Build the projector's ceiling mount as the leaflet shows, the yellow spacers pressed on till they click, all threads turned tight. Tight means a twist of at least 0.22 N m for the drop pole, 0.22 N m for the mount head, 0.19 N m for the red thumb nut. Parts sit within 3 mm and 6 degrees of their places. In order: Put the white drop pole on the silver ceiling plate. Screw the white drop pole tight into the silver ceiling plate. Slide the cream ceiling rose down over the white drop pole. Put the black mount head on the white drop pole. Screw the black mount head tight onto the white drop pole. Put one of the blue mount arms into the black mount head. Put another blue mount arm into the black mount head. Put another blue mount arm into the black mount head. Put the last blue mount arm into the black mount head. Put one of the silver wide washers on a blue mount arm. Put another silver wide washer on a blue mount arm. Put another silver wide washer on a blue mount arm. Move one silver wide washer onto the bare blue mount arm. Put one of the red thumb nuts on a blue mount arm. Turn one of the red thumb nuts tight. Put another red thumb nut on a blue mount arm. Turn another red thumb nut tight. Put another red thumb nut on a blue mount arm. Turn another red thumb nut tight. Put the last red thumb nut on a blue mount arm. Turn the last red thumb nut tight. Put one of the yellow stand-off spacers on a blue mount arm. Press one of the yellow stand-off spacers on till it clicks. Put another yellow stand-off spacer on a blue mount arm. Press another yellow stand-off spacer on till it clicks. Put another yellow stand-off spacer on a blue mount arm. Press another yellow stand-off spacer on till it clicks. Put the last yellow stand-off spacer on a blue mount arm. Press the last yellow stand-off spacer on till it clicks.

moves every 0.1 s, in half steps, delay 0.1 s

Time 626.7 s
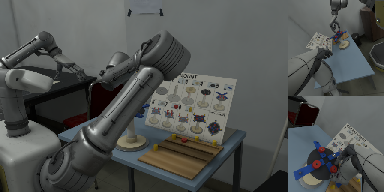C518 R486604534500600499538501593017t515527634i516574635m507547579r489544571e515534431 L398594608500600500407500537104t506535618i525364618m507363618r488362614e315578570

R502498500502392502500e582604501
R502498500502394502500e580618527
R506502499500392502500
R502500498500388502500
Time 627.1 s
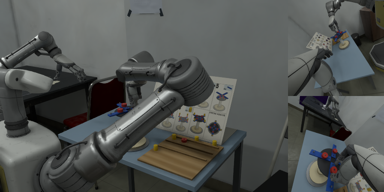C518 R486604534501600500462500593017t515527634i516574635m507547579r489544571e530553430 L398594608500600500407500537104t506535618i525364618m507363618r488362614e315578570

R496500498498386504500
R496498498498386504500m499500501e499568604
R498500498498386502500
R498504496498386500500e464540613
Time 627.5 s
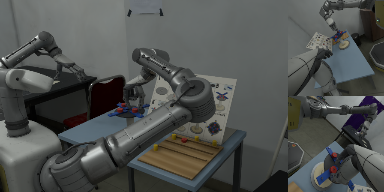C518 R486604535501600501407500537017t515527634i516574635m507547580r489544571e535569445 L398594608500600500407500537104t506535618i525364618m507363618r488362614e315578570

R498506496496398500500t501503500i500496500
R498504498496412500500t501504500
R498504496496444500500i500495500
R500502496498474500500t500503500i500495500
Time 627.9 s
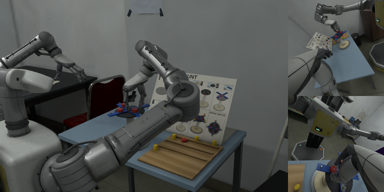C518 R486605535500600502408500461013t515530634i517571635m506546580r489544571e527576467 L398594608500600500407500537104t506535618i525364618m507363618r488362614e315578570

R500500496t500498500i500495500
Ri500497500
Rt500505499i500495498m500501499
Rt501511498i502490497m500500497r500500497
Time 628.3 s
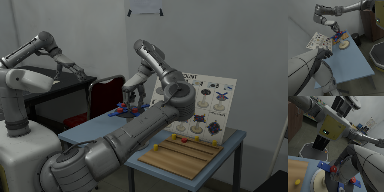C518 R486606534500600501410500456012t515529634i517568636m506546580r489544571e526577468 L398594608500600500407500537104t506535618i525364618m507363618r488362614e315578570

Rt501511498i502490497m500500496
R500498496500522500500t501511498i502489497r500500497e509496485
R500498496500550500500t501511498m500500497r500500497
R500498496500580500500t501512497i501488496m500500497r500500497e534480431
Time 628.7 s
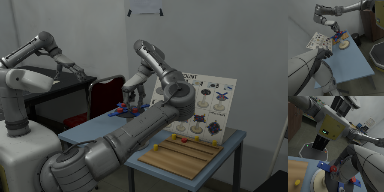C518 R486606535500600500408500461009t515531634i517567635m506547576r489544568e527576467 L398594608500600500407500537104t506535618i525364618m507363618r488362614e315578570

R502500496500600502500t501513496i501487496m500500497r500500497
R503498494502612502500t501515495i502486495m500500497r500501497e535464395
R501498494502614502500t501515496m500500497r500501497
R501498494502614500500t501514496m500500497r500501497e507438400
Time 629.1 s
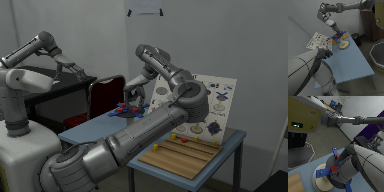C518 R486606535501600499403501525009t516532634i517567635m507547573r489544564e534571450 L398594608500600500407500537104t506535618i525364618m507363618r488362614e315578570

R501498494502614500500t501514496i502485495m500500497r500501498
R499498494504612500500t501514496m500501497e472418427
R499498494504610502500t501514496r500502499
R499498494502610502500t501514496m500501499
